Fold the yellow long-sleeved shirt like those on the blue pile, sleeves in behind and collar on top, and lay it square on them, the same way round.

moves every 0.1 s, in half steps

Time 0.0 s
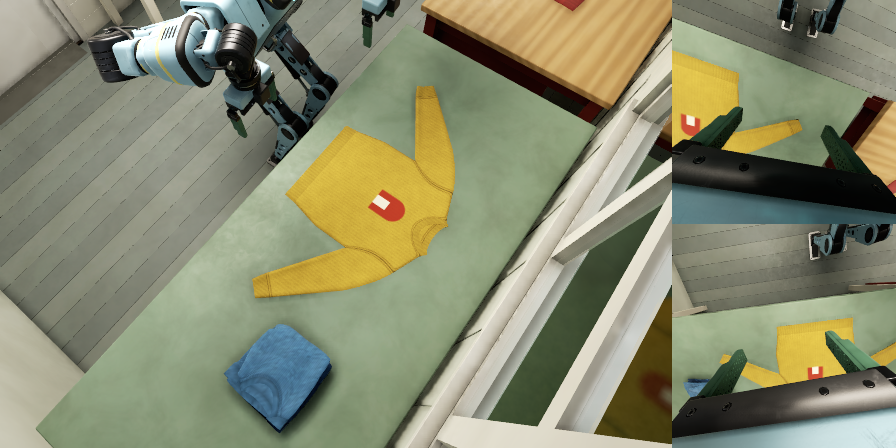C568 R443724409501600500553500585110e371691426 L517732481500600499553501585110e546691552

hold
R500498489498502499500e502490505
R503498471497508497500e503476514
R508496456495512496500e506476511
R507492447493514495500e511486500
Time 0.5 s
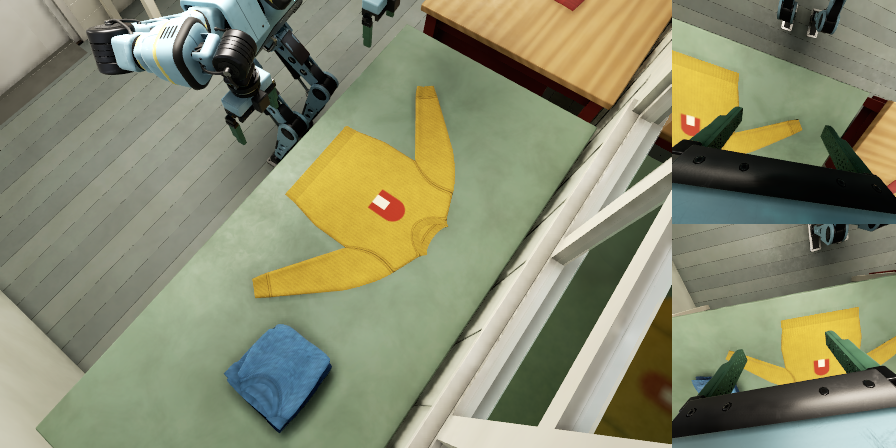C568 R444723401503600497558501581110e372688428 L517731481500600499553501585110e546691552

R508492438493516495500e513492495
R509492432492516492500e516494494
R510492428492518492500
R510490424492520492500
R511490422490520494500
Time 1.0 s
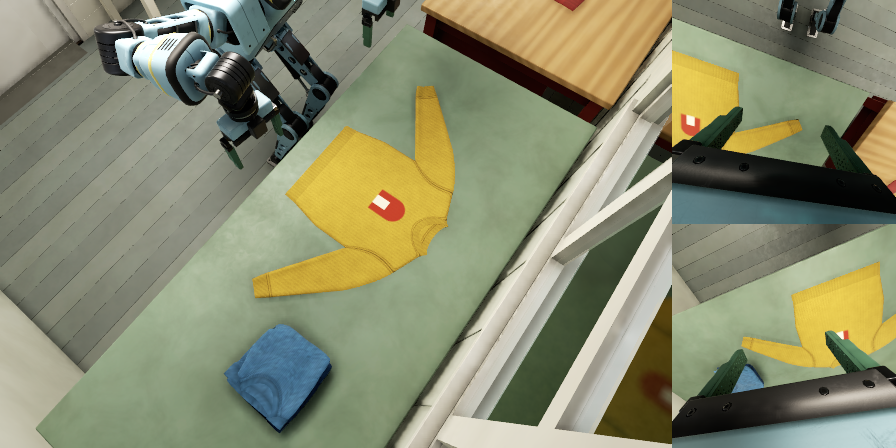C568 R446721382508599490572501570110e377685426 L517732481500600499553501585110e546691552

R511490420490520494500
R509490421490520492500
R509490421490518492500
R510490424490518492500
R510490428492518494500
